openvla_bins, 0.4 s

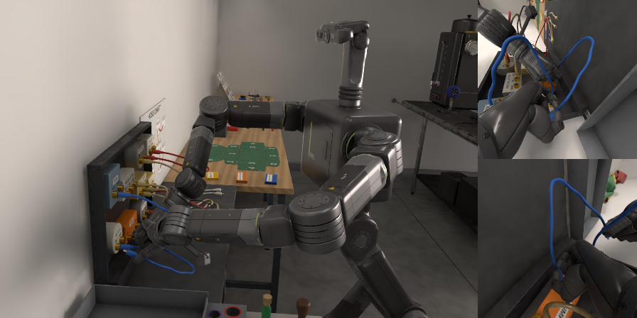R -278 245 1252, -74 52 43, -5 60 -80, 0, tips 18 37 107, 19 55 108, 7 45 62, -10 43 56, -22 41 51. L -259 248 1081, -74 63 22, -3 29 -96, 0, tips 17 -37 106, 19 -55 108, 7 -45 63, -10 -43 56, -22 -42 51. Base. Camera 1513, 4 -95 -29

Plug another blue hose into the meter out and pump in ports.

124 126 128 128 128 128 0 128 128 128 128 128 128 128 128 128 128 128 128 128 128 128 128 128 128 128 128 128 1 128 128 128 128 128 128 128 128 128 128 128 128 128 128 128 128 128 128
